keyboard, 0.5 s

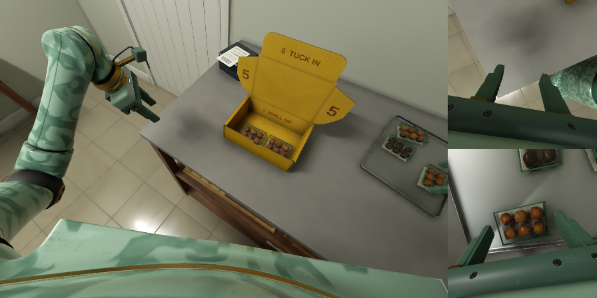R 617 495 186, -19 97 17, 67 0 74, 93. L -205 408 357, 35 93 13, 34 1 -94, 55. Base. Head 8 61. Camera 534, 0 87 49, 100 0 0

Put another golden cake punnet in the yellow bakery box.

R> f7 x3
